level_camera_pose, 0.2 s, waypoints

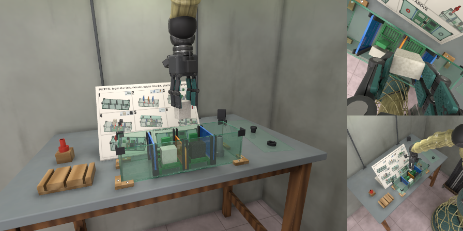R 31 118 607, 1 100 1, 86 -1 51, 49. Base. Camera 341, -1 27 96, 100 3 0
R508530402501600501586499551049 B500500500

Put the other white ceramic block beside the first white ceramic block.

R495532402500600501592500539039
